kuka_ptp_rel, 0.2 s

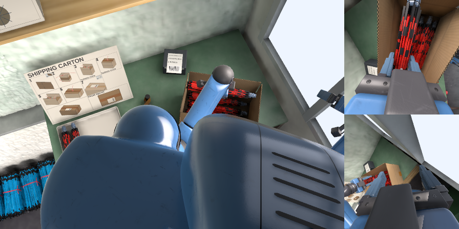R joints 10 22 118 26 -107 4, 594 -210 446, 53 34 -78, 12 -94 -33, 94. L joints -6 11 102 1 -98 -66, 547 162 252, 25 -4 -97, -93 -30 -23, 41. Torso joints 841. Base. Camera -58 82 1416, 32 18 -93, 47 -88 0

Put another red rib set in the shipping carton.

L: PTP_REL {A1 -0.27, A2 1.18, A3 -6.93, A4 0.66, A5 3.21, A6 0.46}
L: GRIP(30.9)
